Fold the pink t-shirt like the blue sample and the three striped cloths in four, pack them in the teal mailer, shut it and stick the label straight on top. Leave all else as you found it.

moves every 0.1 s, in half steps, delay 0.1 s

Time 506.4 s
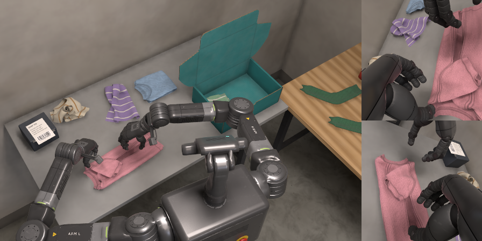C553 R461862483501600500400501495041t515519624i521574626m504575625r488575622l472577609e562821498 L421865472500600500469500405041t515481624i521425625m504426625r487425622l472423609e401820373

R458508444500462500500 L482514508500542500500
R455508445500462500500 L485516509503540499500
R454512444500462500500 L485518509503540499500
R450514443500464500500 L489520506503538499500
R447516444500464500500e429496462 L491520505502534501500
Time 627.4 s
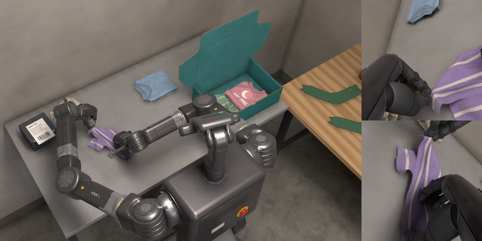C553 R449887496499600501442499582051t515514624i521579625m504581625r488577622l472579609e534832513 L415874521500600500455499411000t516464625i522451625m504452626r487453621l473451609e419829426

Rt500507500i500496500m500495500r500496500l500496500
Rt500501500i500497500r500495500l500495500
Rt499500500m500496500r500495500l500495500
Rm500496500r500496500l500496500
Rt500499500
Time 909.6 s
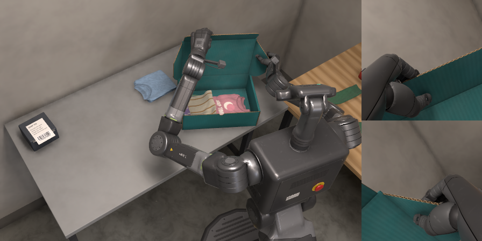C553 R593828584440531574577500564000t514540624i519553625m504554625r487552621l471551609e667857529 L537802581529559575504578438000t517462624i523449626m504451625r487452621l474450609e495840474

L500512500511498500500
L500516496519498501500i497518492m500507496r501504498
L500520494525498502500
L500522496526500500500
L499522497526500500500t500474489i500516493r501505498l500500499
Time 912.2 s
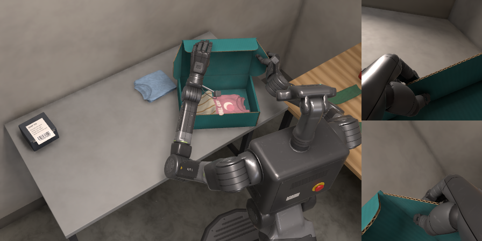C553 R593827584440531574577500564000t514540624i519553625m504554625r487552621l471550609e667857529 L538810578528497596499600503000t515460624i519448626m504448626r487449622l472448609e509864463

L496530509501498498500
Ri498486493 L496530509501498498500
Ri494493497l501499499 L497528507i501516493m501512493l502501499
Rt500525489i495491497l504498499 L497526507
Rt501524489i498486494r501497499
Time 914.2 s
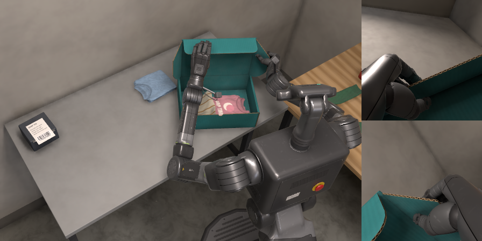C553 R593827584440531574577500564000t514541624i519553626m504553625r488552621l473552609e667857529 L538812579526499597500600501024t514472624i517433626m505433626r488435622l472433609e512866463

Ri500482491r500496498 L499488497490498498500t501515500i502487499m500489499r501481498l501482499
L498484495490498498500t500508500i502493500m500490499r500489499l501486499
L498482495490500498500i502497500m499493500r500497501l501491499
Ri499484493 L499478491488500497500
L500474485487502499500
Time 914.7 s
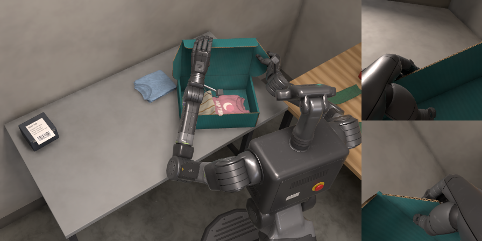C553 R593828584440531573577500564000t515540624i522552625m504553625r487552621l473552609e667857529 L537809578525508597501600492050t515486624i520421625m504421625r488420622l473412608e510865463

Ri497485493 L501474477486502498500l500501500
Rt501524489i495488494 L499474471486504498500l499505501
Ri497486493 L499476470486504497500l499506501
Ri500482492l502499500 L498480469488504497500
Ri499483492r501496498 L498486467488504497500l500502501
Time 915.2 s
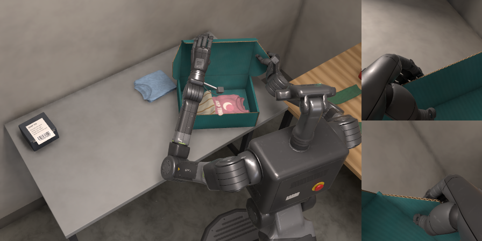C553 R593828584440531573577500564000t515540624i522553625m504553625r487553621l473553609e667857529 L537804572528519594502598480050t515486624i521421625m504421625r488420622l472418609e504862461

Ri498485493 L495488465488504497500
L492490462490504498500
L490492461493504497500
Ri495488494 L489494463493504497500
L491496468494502498500
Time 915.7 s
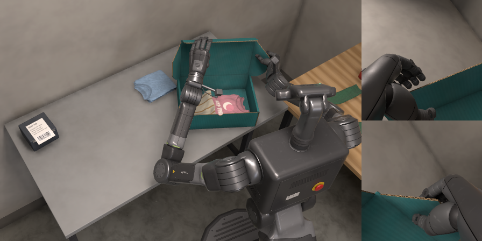C553 R593828584440531573577500564000t516540624i525552625m504553625r487552621l475552609e667857529 L535802563531526591504596472050t515486624i521421625m504421625r488420622l473418609e498860455

L495496476496502498500
Ri496485493l499500500 L498498484
L499498491498500499500
Rt501523490i498483492 L500498496
Ri501481491l499499500
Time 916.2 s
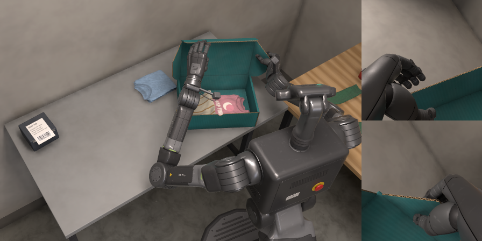C553 R593828584440531573577500564000t514540624i518553625m504553625r487553621l473552609e667857529 L534802560532528591504595469050t515486624i521421625m504421625r488420622l473418609e496860452

Ri499483492
Ri495487494l500499499
hold
hold
Ri498484492
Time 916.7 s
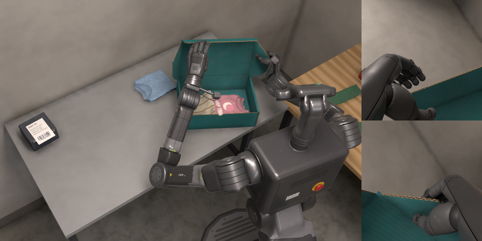C553 R593828584440531573577500564000t515540624i520552625m504553625r487552621l473552608e667857529 L534802560532528591504595469050t515486624i521421625m504421625r488420622l473418609e496860452

hold
Ri497485493l501500500 L503498499
Rt500525489i492490496
hold
Ri494486493
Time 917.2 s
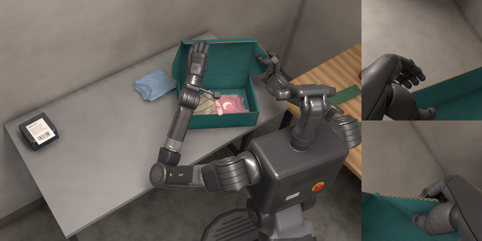C553 R593828584440531573577500564000t515540624i523552625m504553625r487552621l473553609e667857529 L534802560532528591504595469050t515486624i521421625m504421625r488420622l473418609e496860452

Ri497483492
L502498496t500499500i500501501m500502500r500502500
L500498496t500495500i500504501m500505500r500505500l500504500
Ri494486493 Li500505500m500505500r500505500
L496498494499500497500t500496500i500505500m500504500r500504500l500504500
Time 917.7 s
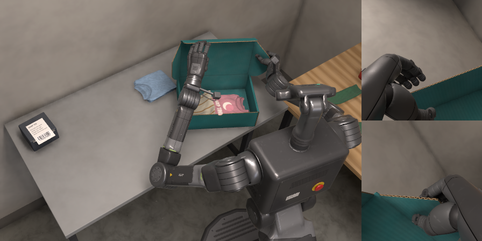C553 R593828584440531573577500564000t516539624i525551625m504553625r487552621l474553609e667857529 L534802560532528591504595469043t515482624i521424626m504425625r488424622l473421609e496860452

L492498493498500495500t501496500m500501500l500503500
Ri499484492m501498499l499500500 L487498488497498492500t501500500m500501500l500500499
L486500488497498490500t500496500i500503500m500502500l500501500
L484500487496498488500t499500500i500501500m500501500l500501500
L483500489495496487500t499500500
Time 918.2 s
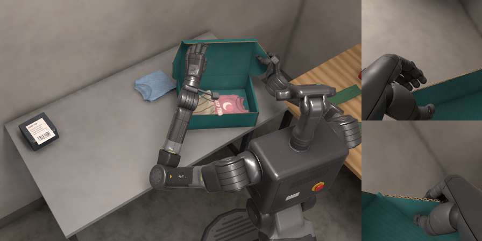C553 R593828584439531573577500564000t514540624i519552625m504553625r487552621l472553609e667857529 L531803558533528590511594467036t515478624i521428626m504428625r488426622l473424609e496861450

L483500489495496487500t500501500i500499500
L483502489495496485500
L481504488493496484500
L481504488492496482500
L480504490492494482500
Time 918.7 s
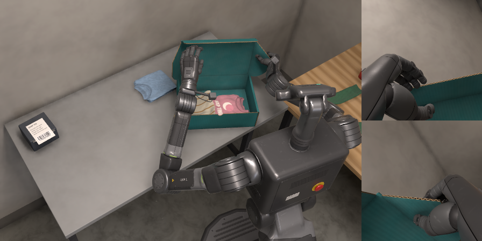C553 R593828584440531573577500564000t514540624i519552625m505553625r487552621l472553609e667857529 L526804555534529590525589462037t515479624i521427626m504427625r488426622l473424609e500865448

L480504490492494482500
L480506490492494482500
L479506489493494480500
L480506490493492480500
L480508492493490480500
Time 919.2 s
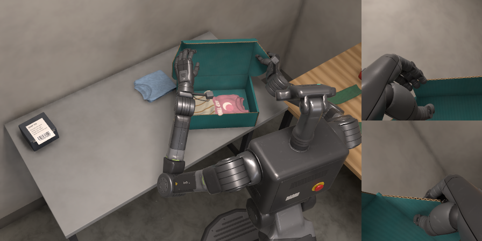C553 R593828584440531573577500564000t514540624i519552625m505553625r487552621l472553609e667857529 L521806553534529590541581459037t515479624i521427626m504427625r488426622l473424609e505869448

L480508492493490480500
L480508492492490477500
L480508492492490477500
Rt504525489i500483492l499500500 L478510491494490478500
L478512491492490477500
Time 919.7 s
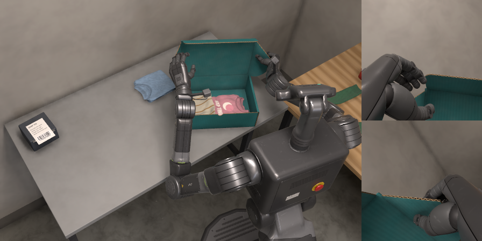C553 R593828584440531573577500564000t514540624i519552625m505553625r487552621l472553609e667857529 L516808552532529590557571458037t515479624i521427626m504427625r488426622l473424609e513874449

Ri499484492 L473516491491488475500
Ri497486493l500499500 L471520492490488472500
Rt502525489l503499500 L468528493489488469500
L466530493489490468500e512506498
Ri499484492 L467534495488490467500e497502492
